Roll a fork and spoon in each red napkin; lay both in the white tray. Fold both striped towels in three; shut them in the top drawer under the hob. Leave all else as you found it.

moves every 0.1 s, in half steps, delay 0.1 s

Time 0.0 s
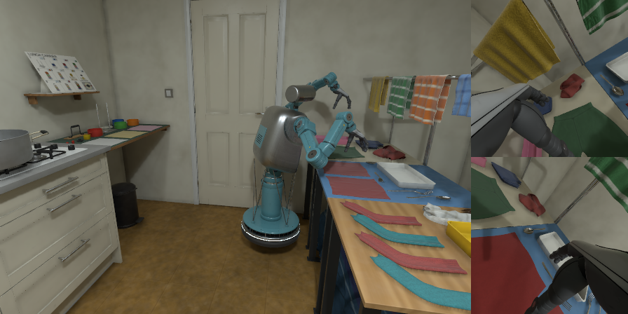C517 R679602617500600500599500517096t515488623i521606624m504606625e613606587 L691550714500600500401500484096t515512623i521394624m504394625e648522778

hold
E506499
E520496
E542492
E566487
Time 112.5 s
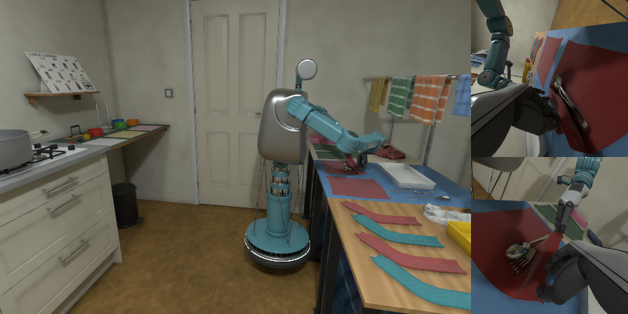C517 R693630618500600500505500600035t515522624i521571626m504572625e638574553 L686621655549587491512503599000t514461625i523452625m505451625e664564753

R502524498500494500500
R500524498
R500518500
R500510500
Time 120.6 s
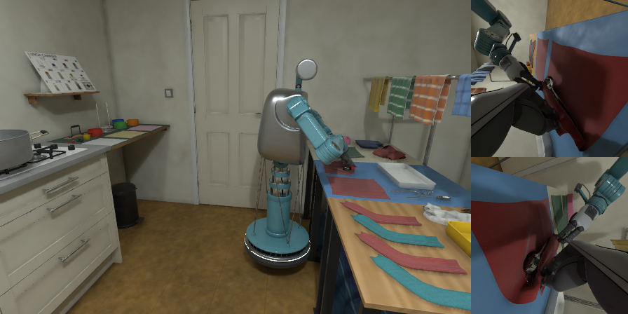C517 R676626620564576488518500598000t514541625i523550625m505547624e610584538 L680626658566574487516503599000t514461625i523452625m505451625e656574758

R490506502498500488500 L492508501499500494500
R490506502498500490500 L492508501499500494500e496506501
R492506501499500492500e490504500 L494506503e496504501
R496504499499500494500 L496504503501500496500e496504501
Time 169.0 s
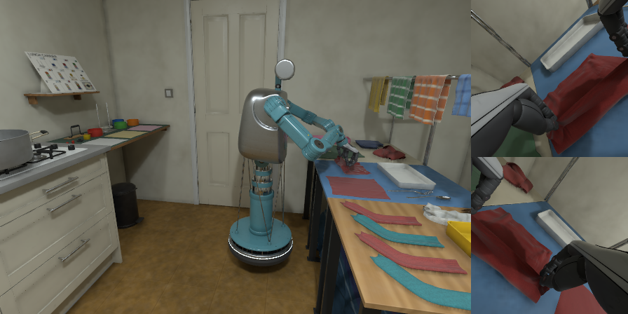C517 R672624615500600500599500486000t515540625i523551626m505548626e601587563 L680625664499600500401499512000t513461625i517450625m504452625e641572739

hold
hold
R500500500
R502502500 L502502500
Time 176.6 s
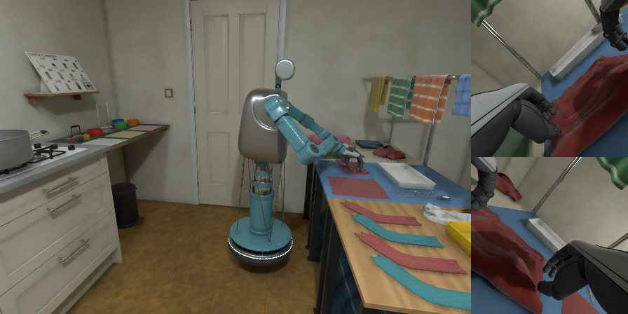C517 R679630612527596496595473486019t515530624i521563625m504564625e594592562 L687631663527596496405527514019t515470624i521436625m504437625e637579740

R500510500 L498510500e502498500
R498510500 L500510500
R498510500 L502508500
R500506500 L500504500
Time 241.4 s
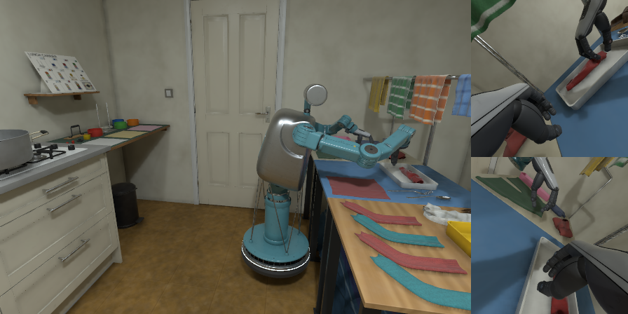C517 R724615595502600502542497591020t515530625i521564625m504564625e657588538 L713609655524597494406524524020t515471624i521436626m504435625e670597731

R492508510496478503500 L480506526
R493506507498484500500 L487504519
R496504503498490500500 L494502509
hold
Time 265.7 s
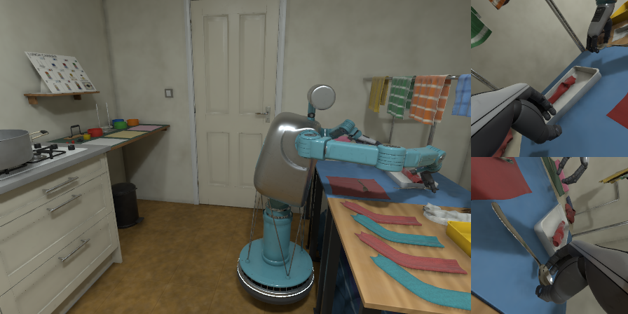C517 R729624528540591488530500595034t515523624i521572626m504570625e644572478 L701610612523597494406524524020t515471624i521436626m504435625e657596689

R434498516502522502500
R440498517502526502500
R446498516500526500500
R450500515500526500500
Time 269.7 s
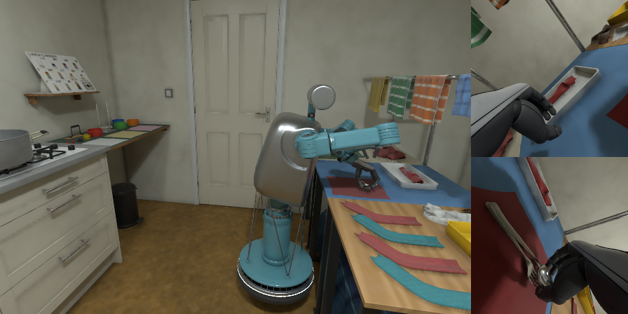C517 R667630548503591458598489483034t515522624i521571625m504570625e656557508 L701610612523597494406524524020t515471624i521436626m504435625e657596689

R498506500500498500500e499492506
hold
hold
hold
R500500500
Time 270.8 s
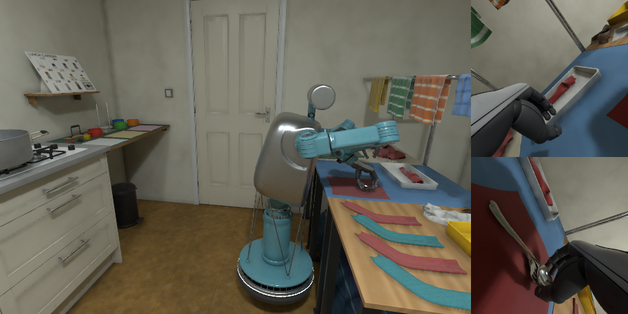C517 R667632548503591458598489484035t516521625i521572625m504570625e656556510 L701610612523597494406524524020t515471624i521436626m504435625e657596689

Rt500498500i500502500m500503500
Rt500498500i500503500m500503500
Rt500494500i500507500m500507500
Ri500505500
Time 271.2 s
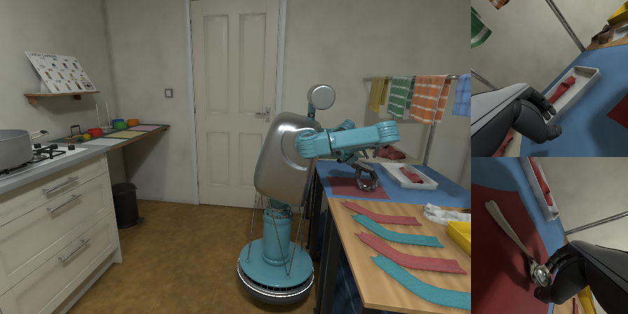C517 R667631548503591458598489484040t516518625i521574625m504573625e656556510 L701610612523597494406524524020t515471624i521436626m504435625e657596689

hold
Rt500499499i500501500
Rm500501500
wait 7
R500484500504500499500 L506500489500500502500
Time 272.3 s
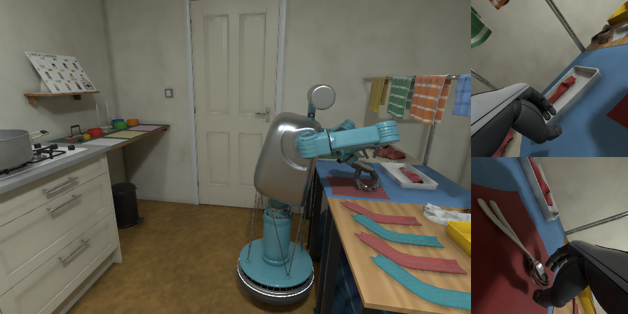C517 R667631548503591458598489484050t516514624i521579625m504579625e656556510 L701610612523597494406524524020t515471624i521436626m504435625e657596689

R502468500508500499500 L514502475501500504500
R508454497514498497500 L523504457501500506500
R515448493520496498500 L527506446503500508500
R526456485524496500500 L528506440503500508500
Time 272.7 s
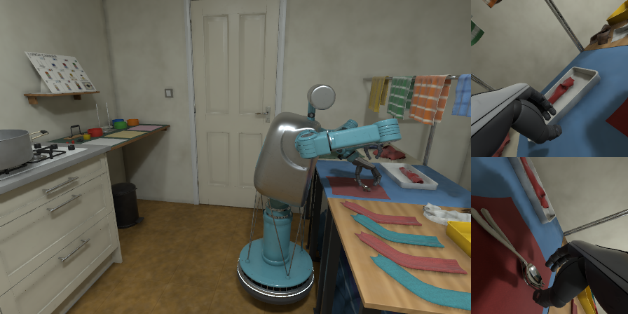C517 R667626548505593463598489484050t516514624i521579625m504579625e654553505 L703611607521598494405521524020t515471624i521436626m504435625e661598683

R537468479526494499500 L526508440503500508500
R552478474526494499500e459496412 L523510439502500510500
R561482468526494499500 L519512438502500510500
R566488463524494500500 L517514438501500508500
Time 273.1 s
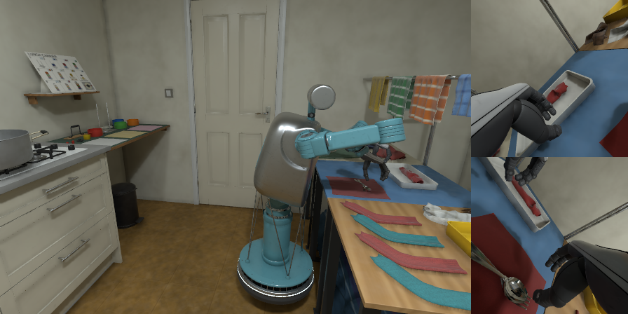C517 R675618545506598481599491486050t516514624i521579625m504579625e647550488 L708613595514599497404514524020t515471624i521436626m504435625e669599669

R566492463522494500500 L515516440501500508500
R556496471516496499500 L511514451501500506500
R541498478512498498500 L506512466501500504500
R520500488 L501506484500500502500
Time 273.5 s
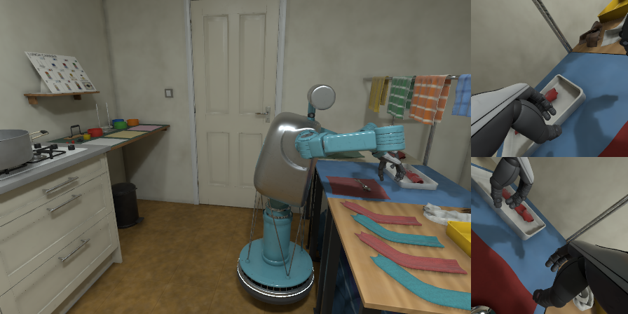C517 R688617538506600497599493489050t516514624i521579625m504579625e639554474 L711616582508600498403508524020t515471624i521436626m504435625e673600656

hold
hold
R500500502
L500500500
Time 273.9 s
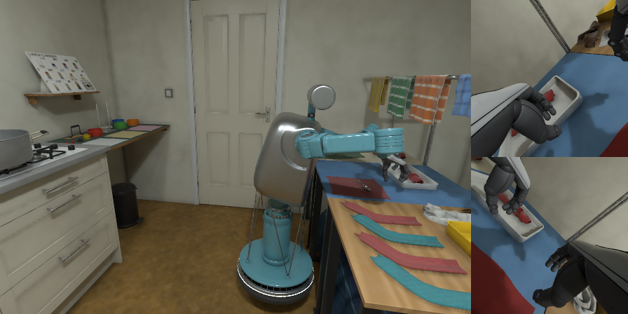C517 R691616537507600499599493489050t516514624i521579625m504579625e637555472 L711617580507600498403507524020t515471624i521436626m504435625e674600654

R500500500 B496500500
B484498500
B468495500
B456493500
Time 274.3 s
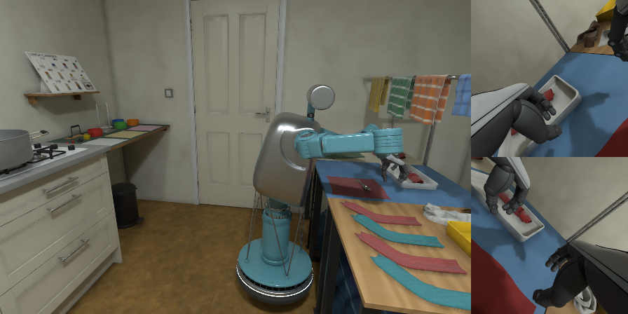C517 R689617537507600499599493489050t516514624i521579625m504579625e635555472 L709617580506600498403507524020t515471624i521436626m504435625e671600654

B453493500
B459493500
B472495500
L504502499 B489498500
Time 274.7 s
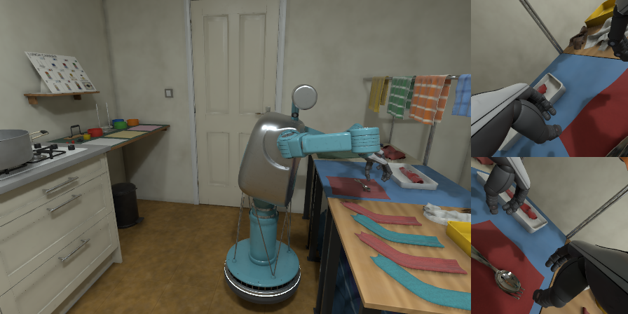C517 R668616538507600499599493489050t516514624i521579625m504579625e615555473 L689616581507600498403507524020t515471624i521436626m504435625e651600654

hold
hold
hold
hold
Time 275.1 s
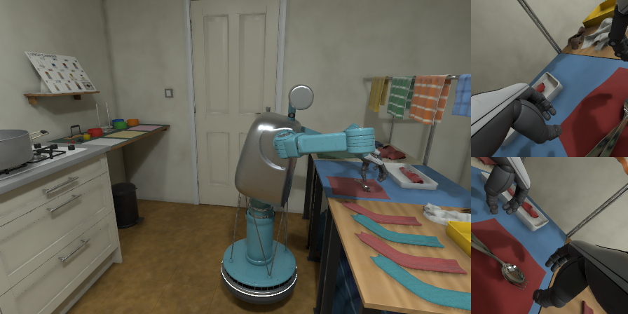C517 R666617537507600499599493489050t516514624i521579625m504579625e613555473 L687617581507600498403507524020t515471624i521436626m504435625e648600654

hold
hold
hold
R500502500 L500502500
Re498494502 Le492492503
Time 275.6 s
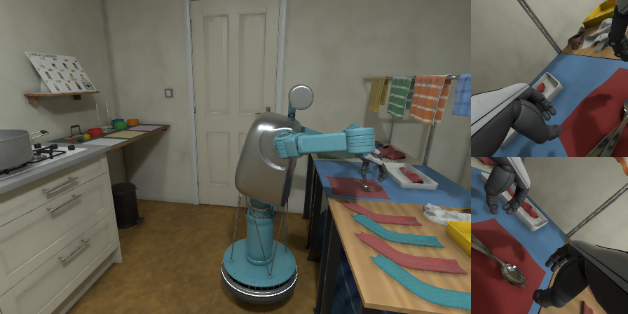C517 R666616537507600499599493489050t516514624i521579625m504579625e613555473 L687616581507600498403507524020t515471624i521436626m504435625e649600654

Re497490505 Le487486504
Re495486505 Le485484505
Re497488505 Le483484505
R502504500e495484507 Le481478506
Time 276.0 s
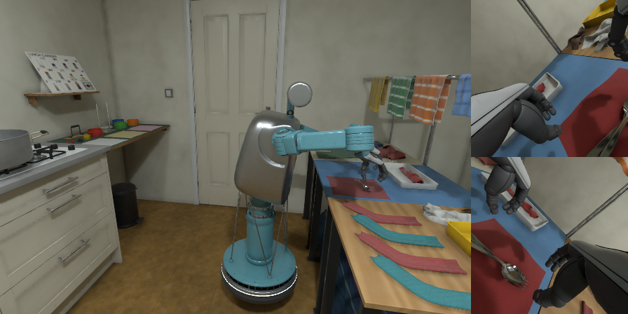C517 R666616538507600499599493489050t516514624i521579625m504579625e612553474 L686616581507600498403507525020t515471624i521436626m504435625e646597655

Re493482507 L500502500e479476506
Re494482509 Le476474504
Re494480509 Le476472504
Re494480509 Le476470504
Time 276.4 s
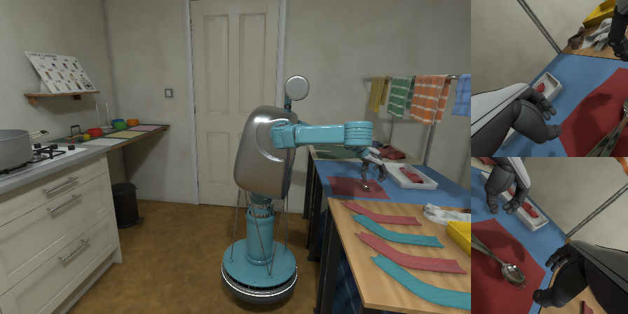C517 R666617537507600499599493489050t516514624i521579625m504579625e611549475 L687617581507600498403507524020t515471624i521436626m504435625e642592656

Re494480509 Le476472502
R500500500e494480511 Le478470502
Re494480511 Le480470502
R500500500e494480511 Le480472500
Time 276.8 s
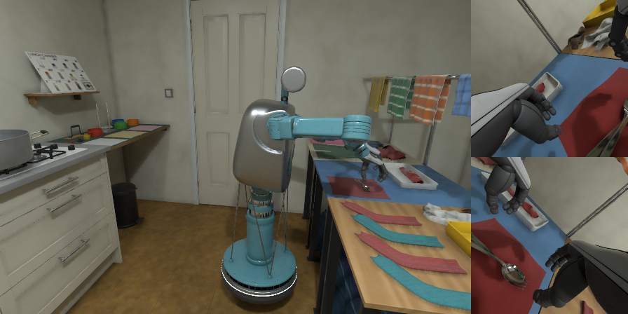C517 R666617537507600499599493489050t516514624i521579625m504579625e610545478 L687617581507600498403507525020t515471624i521436626m504435625e637586656

Re494482509 L498500500e482474499
Re496484509 Le484474499
R500498500e495488507 L500500500e486480499
Re497490505 Le489482498
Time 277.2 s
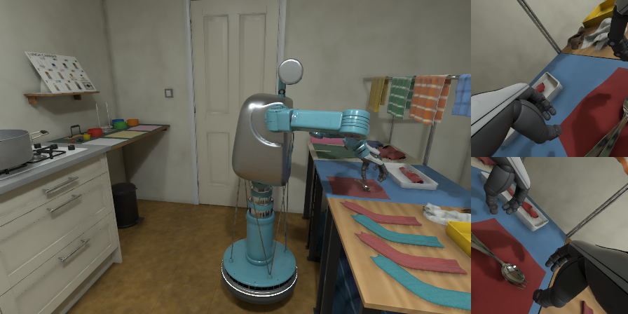C517 R666617537507600499599493489050t516514624i521579625m504579625e609541480 L686617581507600498403507525020t515471624i521436626m504435625e633580656

L500498500
Re498494502 Le496492501
hold
hold
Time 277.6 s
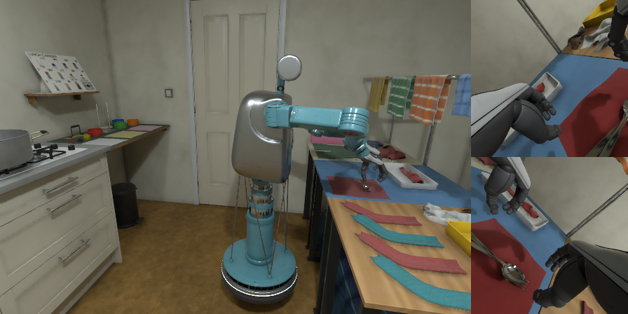C517 R666617537507600499599493489050t516514624i521579625m504579625e608540481 L686617581507600498403507524020t515471624i521436626m504435625e632577656

hold
hold
hold
hold
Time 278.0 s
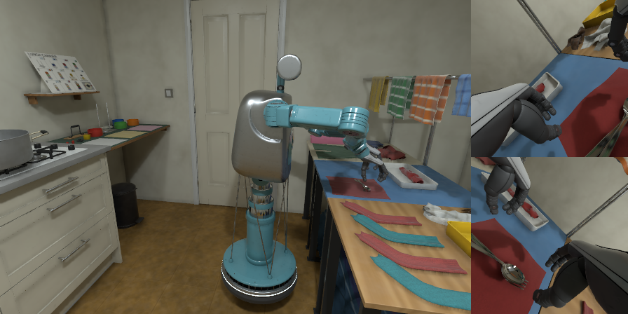C517 R666617537507600499599493489050t516514624i521579625m504579625e608539481 L687617581507600498403507525020t515471624i521436626m504435625e632577656

Re495512495
Re490538488
Re483558483
R500500500e479566484
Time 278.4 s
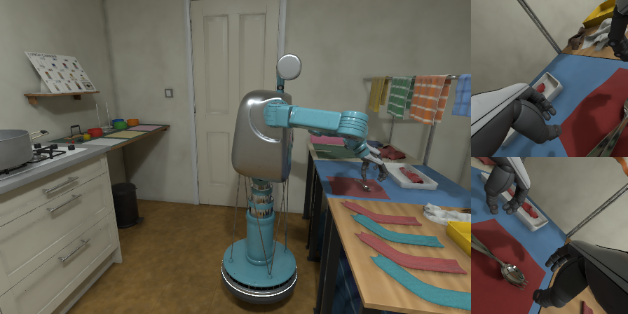C517 R666617537507600499599493489050t516514624i521579625m504579625e607543480 L686617581507600498403507524020t515471624i521436626m504435625e632577656

Re478566490
Re479568494
Re477568498
Re476566502
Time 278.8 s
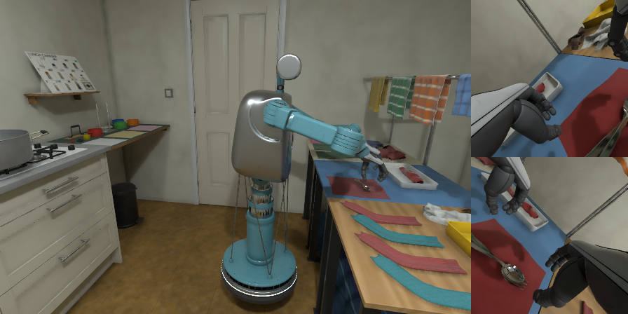C517 R666616537507600499599493489050t516514624i521579625m504579625e602557477 L686617581507600498403507525020t515471624i521436626m504435625e632577656

Re477564508
Re476564513
Re477564517
Re482544513
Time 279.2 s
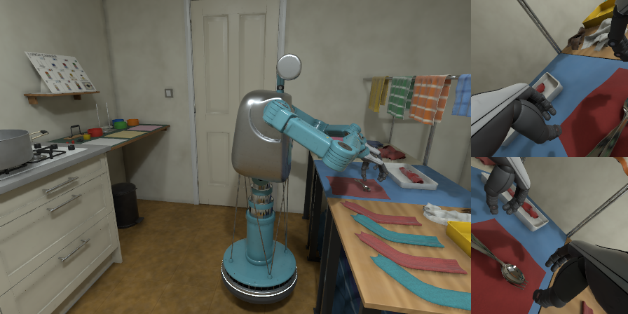C517 R666616538507600499599493489050t516514624i521579625m504579625e598570479 L687616581507600498403507524020t515471624i521436626m504435625e632577656

R500500500
hold
hold
R512502498500502500500t499503500i500497500m500498500 L504506501i500499500m500499500
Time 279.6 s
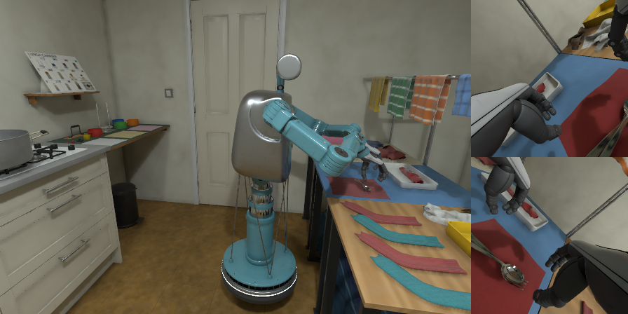C517 R666616537507600499599493489050t516514624i521579625m504579625e595576481 L687616581507600498403507524020t515471624i521436626m504435625e632577656

R524504496500504502500t499508500i500492500m500492500 L507512503500498502500
R535508493501506504500t500512500i500488500m500489500 L511522504501496504500
R545512492501508504500t500511500i500489500m500489500 L513526504501494506500
R547520491501510506500t500501500i500499500m500501500 L513530504501494506500
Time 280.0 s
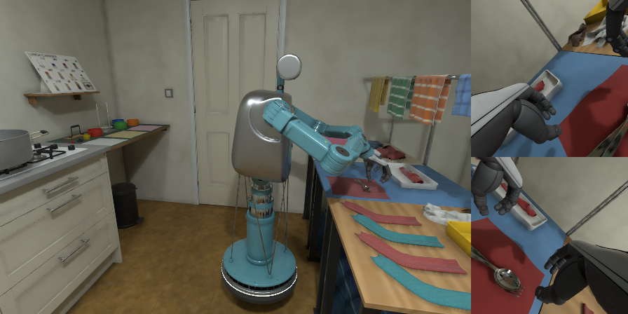C517 R671618536505600499599495486033t515523624i521570625m504571625e597576483 L688620581505600499403505523021t515471624i522435626m504435625e631577655

R543530492501510506500t500505499i499497499m500499500 L513530504501494506500
R533540494501506504500t500501500i500498500m500497500 L509532502
R524544496500502502500t500503500m500495500 L506530501501500504500
R514538497500500502500t500498500i500501500m500501500 L504526501
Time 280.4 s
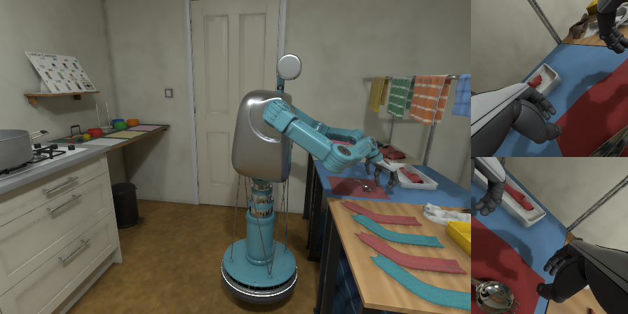C517 R680625535501600500598499480025t515527624i521566625m504568625e601576489 L690626582501600500402501519021t515471624i522435626m504434625e631579652

R506528499t500503500i500498500m500499500 L504518501
R502516500t500500501i500499500 L502510500
Rt500501500i500499500m500499500
Rt500505499i500496499m500497499
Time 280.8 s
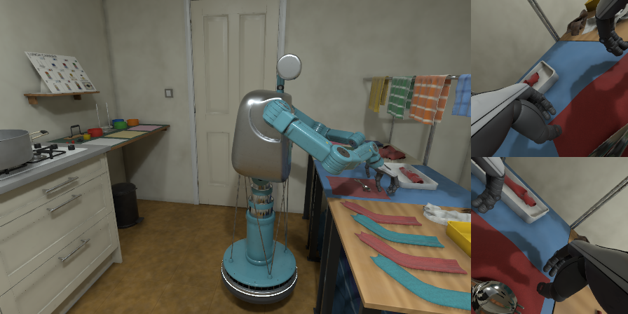C517 R681630535500600500598500480023t515527624i521565625m504566625e601578491 L691630582500600500402500520021t515471624i522435626m504434625e630580651

Rt500501500i500501500m500499500
hold
hold
hold
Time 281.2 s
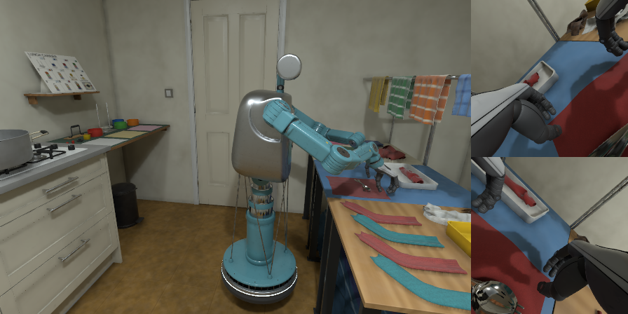C517 R681630535500600500598500480022t515528624i521565625m504565625e601579491 L691630582500600500402500520021t515471624i522435626m504434625e630580651

R502500498
hold
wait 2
R500506500 L500508500
R500512500 L500514500
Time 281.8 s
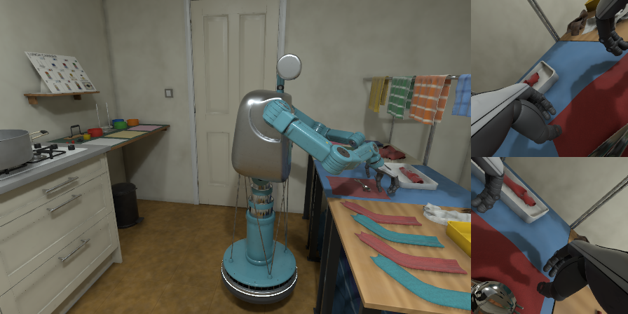C517 R681630534500600500598500480022t515528624i521565625m504565625e601578491 L691630582500600500402500520021t515471624i522435626m504434625e630580651

R498516500 L498518500
R498514502 L498516500
R500514502 L498514500
R500514500 L500512500
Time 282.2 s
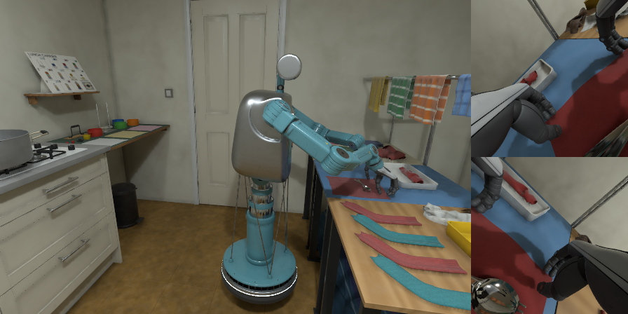C517 R681633534500600500598500480022t515528624i521565625m504565625e601580492 L691633582500600500402500520021t515471624i522435626m504434625e630581651

R500512500 L502512500
R500508500 L500510500
hold
Lt500501500
